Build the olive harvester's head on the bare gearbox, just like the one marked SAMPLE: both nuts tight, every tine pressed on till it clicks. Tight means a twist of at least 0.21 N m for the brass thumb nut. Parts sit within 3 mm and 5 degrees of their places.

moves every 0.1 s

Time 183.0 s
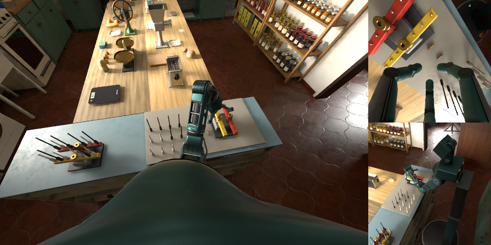C559 R534653354500600500415500448038t500472653i524514652m476514652e510632294

R470504471500478499500
R466505465500487500500
R463506461500494501500
R462506460
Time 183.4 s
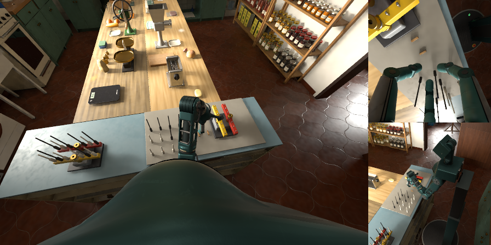C559 R519655339500600501426501433038t500472653i524514652m476514652e504640279

R462509460
R463513462
R470520470
R479526478
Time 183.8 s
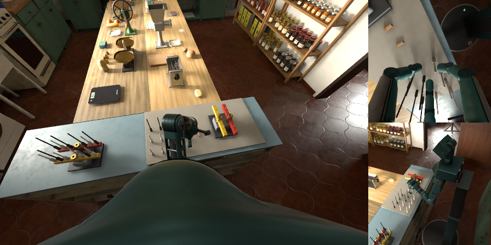C559 R505661324500600500425500433038t500472653i524514652m476514652e499645264

R489527488
R496523496
R500515500
R500507501500500500500
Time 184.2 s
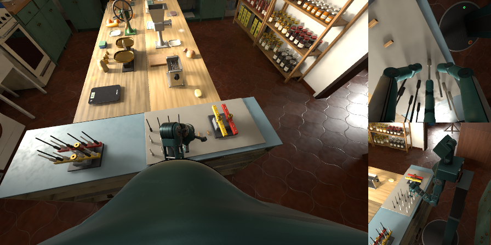C559 R503670322500600500425500434038t500472653i524514652m476514652e499647255

hold
hold
hold
R499500501
R498500503
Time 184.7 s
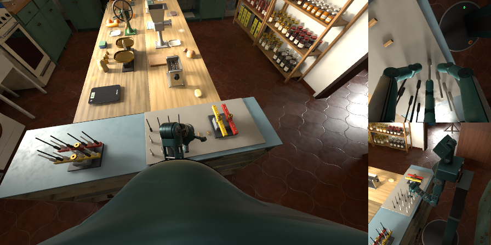C559 R502670323500600500425500434038t500472653i524514652m476514652e499647255

hold
R499499501
hold
hold
Rt500503500i498499500m502499500
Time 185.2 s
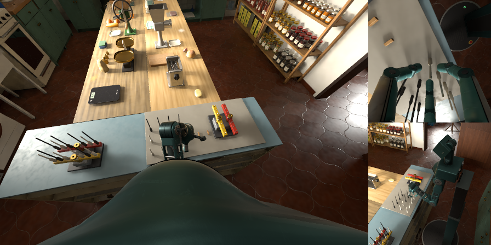C559 R502670323500600500425500434038t500472653i524514652m476514652e499647256

Rt500505500i496498500m504498500
Rt500505500
Rt500505500i496498500m504498500
Rt500505500i496498500m504498500
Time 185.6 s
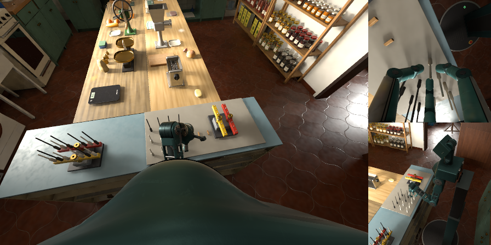C559 R502670323500600500425500434029t500478653i520512652m480512652e499647256

Rt500505500i496498500m504498500
Rt500505500i496497500m504498500
Rt500505500i496497500m504497500
Rt500505500i496497500m504497500
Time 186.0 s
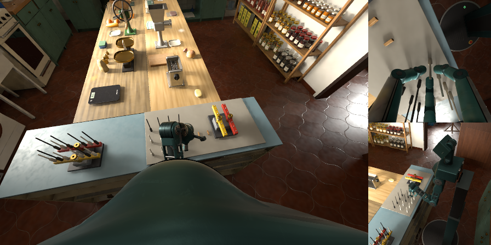C559 R502670323500600500425500434018t500484653i516509653m484509653e499647256

Rt500505500i495497500m504497500
Rt500505500i495497500m505497500
Rt500505500i495497500m505497500
Rt500505500i495497500m505497500
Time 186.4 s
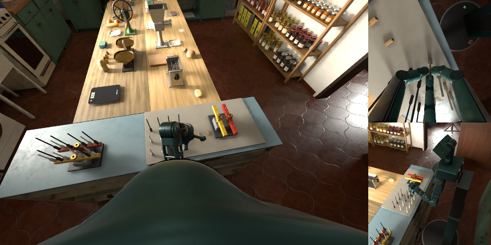C559 R502670323500600500425500434006t500490653i510506653m489506653e499647256

Rt500505500i495497500m505497500
Rt500501499i499499499m501499499
Rt500503497i495497496m505497496
R500501500t500507496i491495494m509495494
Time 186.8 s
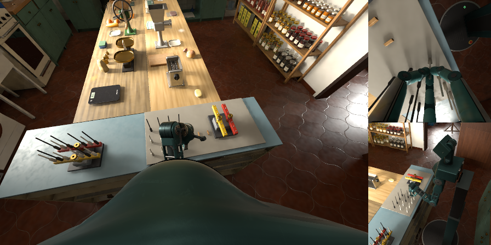C559 R502670323500600500425500434002t500492652i509505653m491505653e499647256

Rt500509496i488493493m512493493
Rt500508496
hold
R500495500
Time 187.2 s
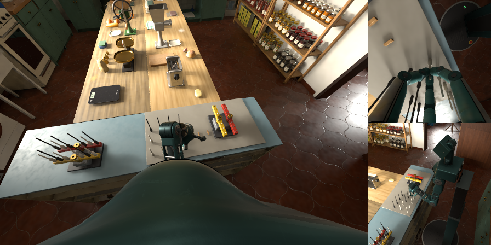C559 R502670323500600500425500434000t500493652i508505652m492505652e499647256

R500487500
R501476503
R504467508
R509465518
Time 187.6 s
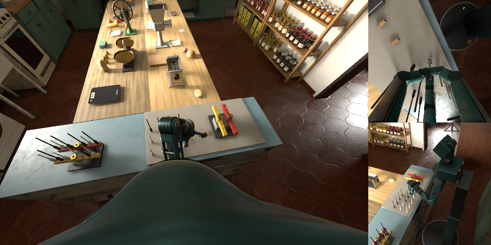C559 R503660325500600500425500434000t500493652i508504652m492505652e498645263

R515468529
R519475539
R522483544
R524489546
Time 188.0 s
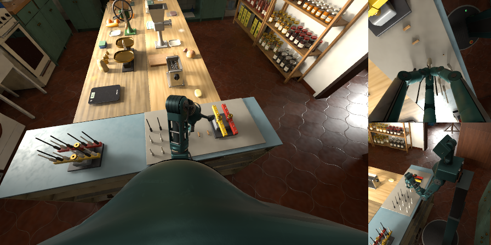C559 R510649340500600499425499434000t500493652i508504652m492505652e499639282

R526492545
R530494544
R533494541
R536495538
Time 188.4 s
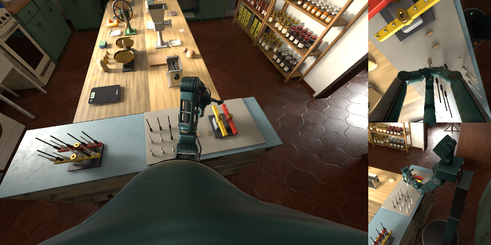C559 R523646359500600499425499434000t500493652i508504652m492505652e506630297

R540495535
R544495530
R547495525
R548495522
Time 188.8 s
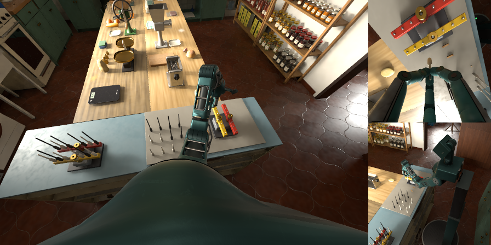C559 R542644372500600499425499434000t500493652i508504652m492505652e515620306

R549495520
R547495517
R542496516
R533499512
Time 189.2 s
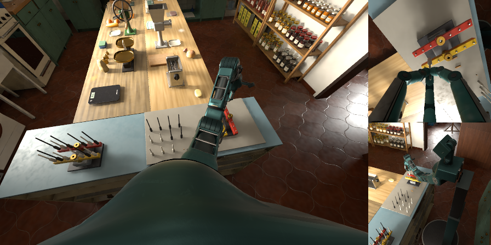C559 R561642380499600499425499434000t500493652i508504652m492505652e526609312

R522502508
R511504505
R503504502
R500503501
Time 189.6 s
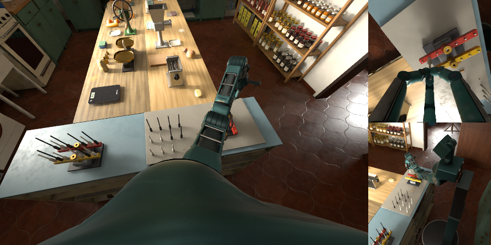C559 R568643382500600500425499434000t500493652i508504652m492505652e530605313

hold
hold
hold
R498505499
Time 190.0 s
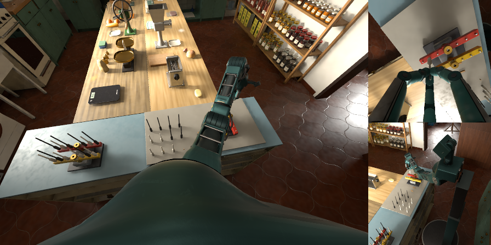C559 R568643382500600500425500434000t500493652i508504652m492505652e530606313

R498508499
R498508500
R499505500
R500505500
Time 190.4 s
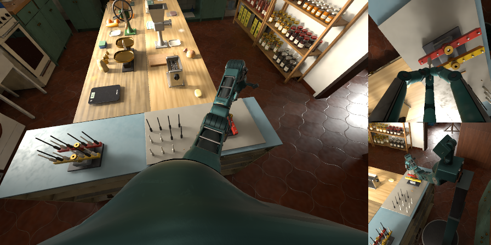C559 R567646382500600500425500434000t500493652i508504652m492505652e529607312

R501506500
R500506500
R500505500
R500504500
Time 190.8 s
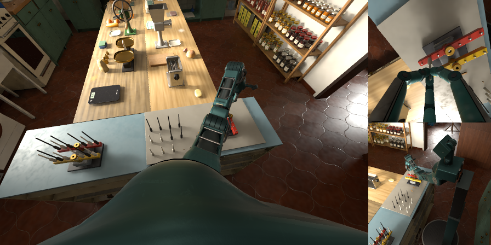C559 R567648382500600500425500434000t500493652i508504652m492505652e529608312

R500504500
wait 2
R499503500
hold
Rt500505498i491496495m509495495
R500501500t500502499i497499498m503498498
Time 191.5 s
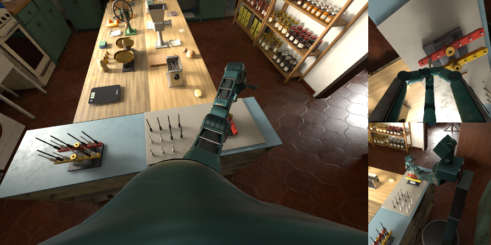C559 R568649382500600500425500434000t500493652i508504652m492505652e529608312

R500497500t500499500i501500500m499500500
R500489500t500499500i501501500m499501500
R499479500t500498500i502501500m499501500
R498467500i502501500m498501500
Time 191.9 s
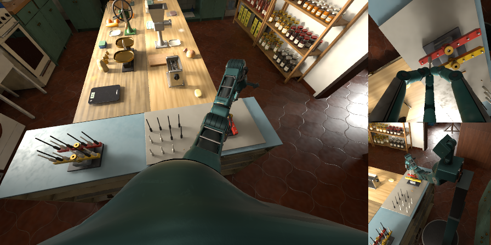C559 R567644382500600500425500434004t500491652i510506653m491505652e529606312

R495458500t500494500i505503500m495503500
R487453502t500492500i506503500m494503500
R477455504
R464467506t500496500
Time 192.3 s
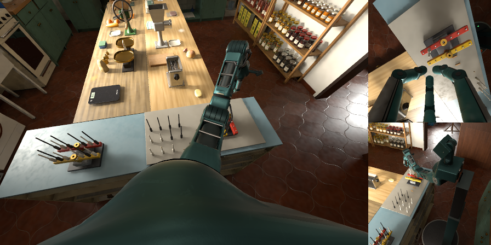C559 R562625383500600501425500434016t500484652i515508652m486508652e528600317

R453481508t500498500
R447494508500501500500
R445503506
R446509500
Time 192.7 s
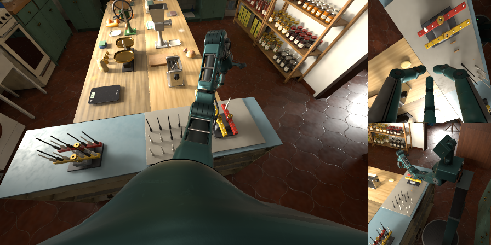C559 R541621386500600501425501434019t500482652i516509653m484509653e516600320

R447510493
R449509486
R451510480
R454510473
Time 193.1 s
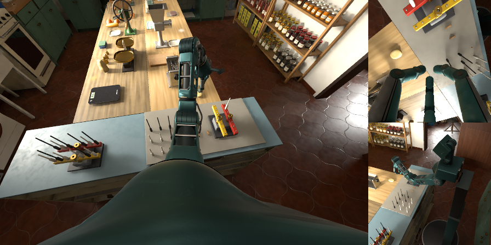C559 R518625381500600501425501434019t500482652i516509653m484509653e503609317

R456512469
R460519469
R465527471
R473537476
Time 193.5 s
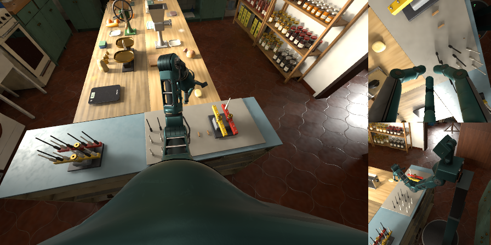C559 R501633368500600501425501434019t500482652i516509653m484509653e493621307

R481545483
R489547491
R494544496
R498535499
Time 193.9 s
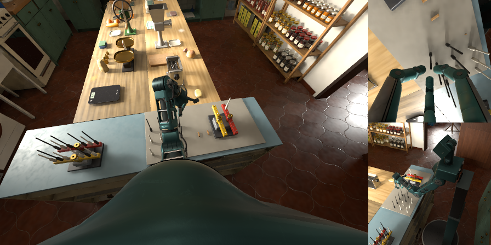C559 R495653363500600500425500434019t500482652i516509653m484509653e492630296

R500525500
R500514500
R500505500
R500501500
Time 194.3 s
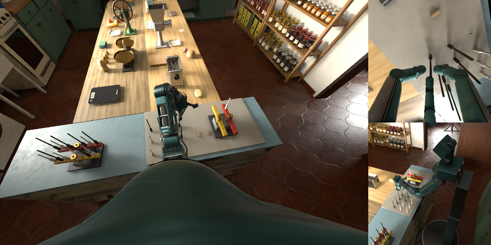C559 R495660362500600500425500434019t500482652i516509653m484509653e492632293

hold
hold
R500500499t500505500i496497500m504497500
R500500498
R500500498499499500500i495497500m505497500
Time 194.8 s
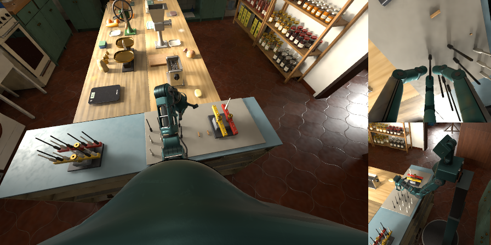C559 R495660362500600500425500434012t500486652i513507653m487507653e492633293

Rt500505500i495497500m505497500
R500500500500500500500t500505500i495497500m505497500
Ri495497500m505497500
Rt500505500i495497500m505497500
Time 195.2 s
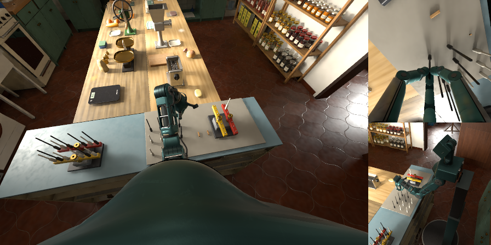C559 R495660362500600500425500434003t500490653i508505653m492505653e492633293

Rt500501499i497498498m503498498
Rt500505497i493496495m507496495
Rt500508495i489494492m511494492
Rt500509495
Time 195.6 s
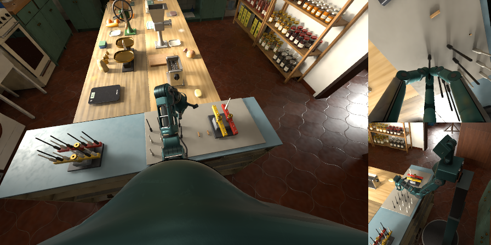C559 R495660362500600500425500434000t500491652i507504652m493504652e492633293

hold
R500498500
R500491500
R501483501
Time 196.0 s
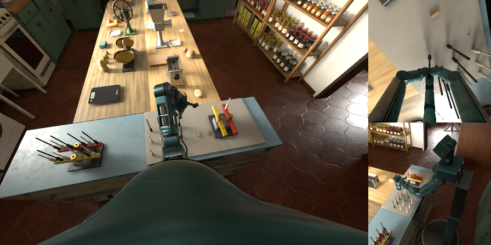C559 R495658362500600500425500434000t500491652i507504652m493504652e492632293

R505474502
R511467504
R523467509
R534470514
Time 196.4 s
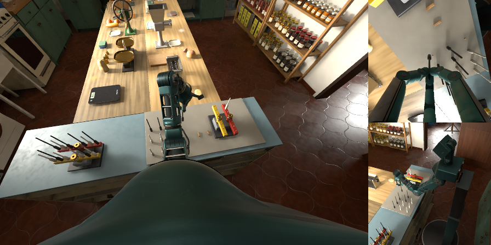C559 R502644365500600500425500434000t500491652i507504652m493504652e494627300

R542477516
R545483517
R546488518
R546491518
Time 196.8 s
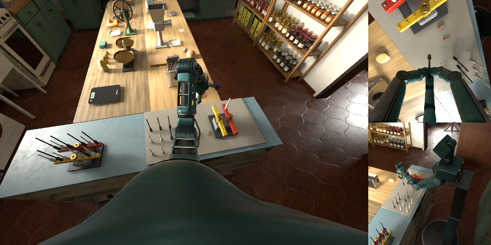C559 R521638372500600499425499434000t500491652i507504652m493504652e503620308

R546493518
R547493518
R548493518
R547493518
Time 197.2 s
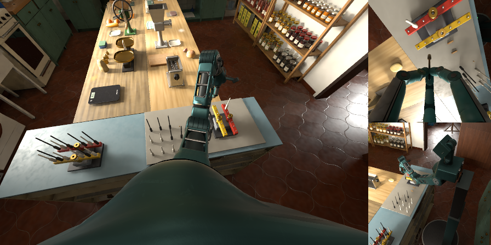C559 R542635380500600499425499434000t500491652i507504652m493504652e515612313

R546494518
R545494518
R541494516
R535495514
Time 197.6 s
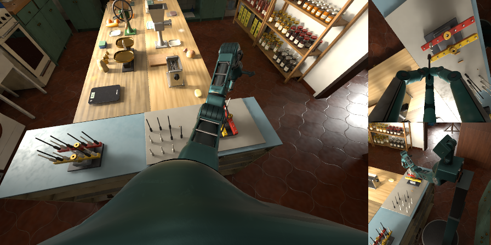C559 R560632387499600499425499434000t500491652i507504652m493504652e526600318

R525499510
R514503506
R506504503
R501502502
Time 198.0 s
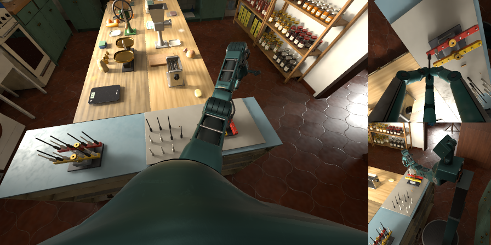C559 R566633390500600500425499434000t500491652i507504652m493504652e530594319

R499501501
Ri491493494m510493494
hold
Ri491493494m510493494
R500500499i491493494m510493493
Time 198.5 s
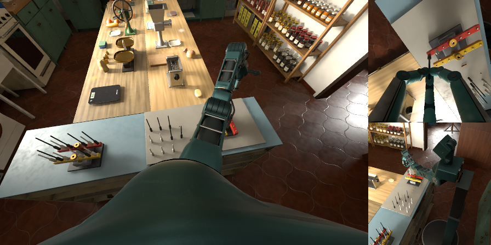C559 R566633390500600500425500434000t500491652i507504652m493504652e530594319

R500503499i491493494m510493493
R500507498i491493494m510493493
R499507499i491493494m510493494
R500505500i491493494m510493494
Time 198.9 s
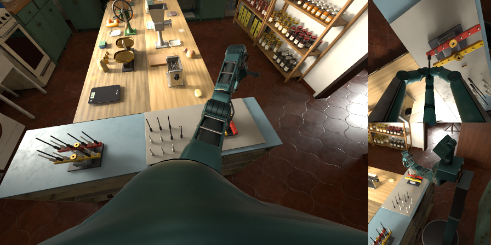C559 R566636389500600500425500434000t500491652i507504652m493504652e529596318

R500504500i491493494m510493494
R500505499i491493494m510493494
R500506500i491493494m510492494
R500506500i491493494m510492493
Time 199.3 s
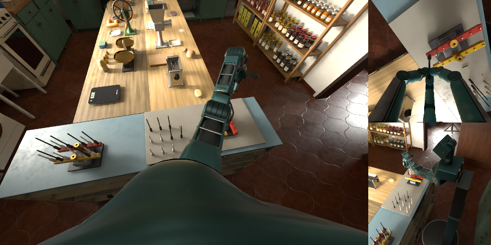C559 R566638389500600500425500434000t500491652i507504652m493504652e529596318

R500504500i491493494m510492493
R500503500i491493494m510492493
Ri491493494m509493494
Ri491493494m509493494
Ri491493494m509492494
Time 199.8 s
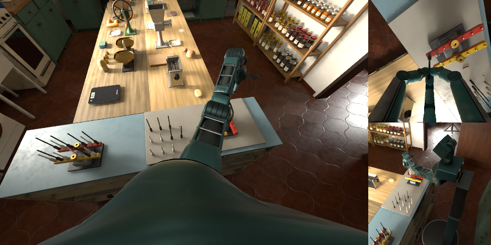C559 R566639389500600500425500434000t500491652i507504652m493504652e529597318

Ri491493494m509492494
Rt500506497i493495496m507494495
R500499500t500502499i498498499m502498499
R500497500t500499500i501500500m499500500
R500489500t500499500i501501500m499501500
R500479500t500498500i502501500m499501500
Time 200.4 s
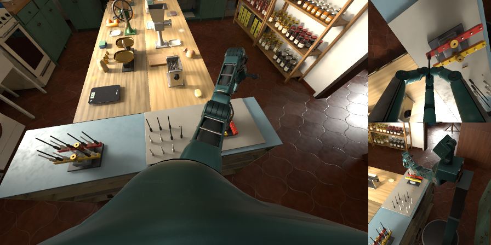C559 R566637389500600500425500434003t500489652i508505653m491505653e529596318

R500468499t500498499i502501499m498501499
R498460498500499500500t500495500i505503500m495503500
R494454496t500494500i506504500m493504500
R488453492500498500500
